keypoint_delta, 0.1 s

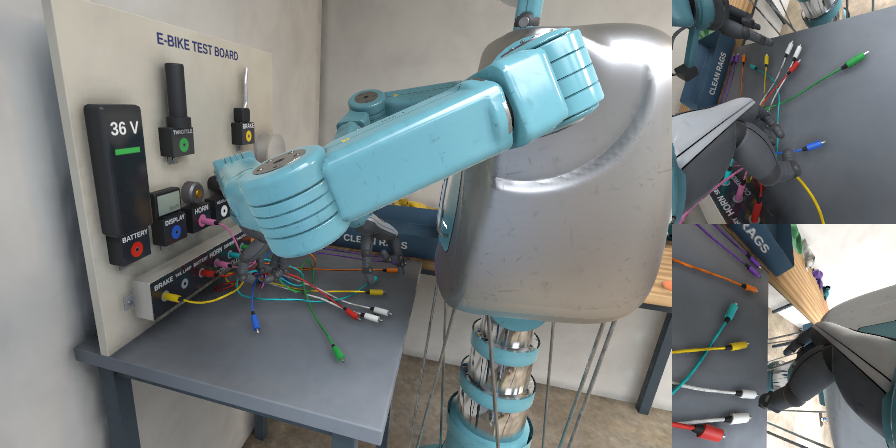R 122 348 764, 19 94 -29, 83 0 56, 49, tips 15 3 125, 15 91 126, 6 43 74. L -138 339 672, -32 94 -11, -70 -31 -65, 11, tips 18 -28 107, 17 -66 108, 6 -43 74. Base. Camera 429, 1 30 95, 100 -4 0

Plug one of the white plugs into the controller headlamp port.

R513507488511501505497501507t501501500i500500500m500500499 L500500500497498497503501502t500500500i500500499m500500499 B500500500
